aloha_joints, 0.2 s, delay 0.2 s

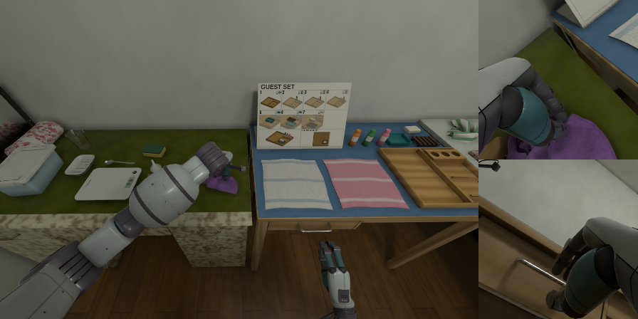R joints 6 45 -38 96 -120 -73 148, 465 -312 656, 97 1 -24, 24 0 97, 26, tips 21 35 153, 30 81 154, 5 81 154. L joints 61 27 -48 103 16 -79 46, 742 56 752, 1 1 -100, -100 8 -1, 0, tips 21 -48 154, 30 -66 155, 5 -64 155. Torso joints 438. Base. Head 0 46. Camera 216 0 1394, 70 0 -72, 0 -100 0
[1.059, 0.473, -0.841, 1.803, 0.287, -1.372, 0.794, 0.00, 0.021, -0.048, 0.154, 0.030, -0.066, 0.155, 0.005, -0.064, 0.155, 0.100, 0.789, -0.671, 1.672, -2.087, -1.266, 2.588, 0.22, 0.021, 0.035, 0.153, 0.030, 0.081, 0.154, 0.005, 0.081, 0.154, 0.438, 0.000, 0.000, 0.000, -0.002, 0.800]

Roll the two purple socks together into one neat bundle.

[1.062, 0.477, -0.830, 1.834, 0.292, -1.393, 0.798, 0.36, 0.021, -0.026, 0.153, 0.030, -0.090, 0.155, 0.006, -0.088, 0.155, 0.100, 0.789, -0.671, 1.673, -2.088, -1.266, 2.587, 0.22, 0.022, 0.035, 0.153, 0.030, 0.082, 0.154, 0.006, 0.082, 0.155, 0.438, 0.000, 0.000, 0.000, -0.001, 0.800]
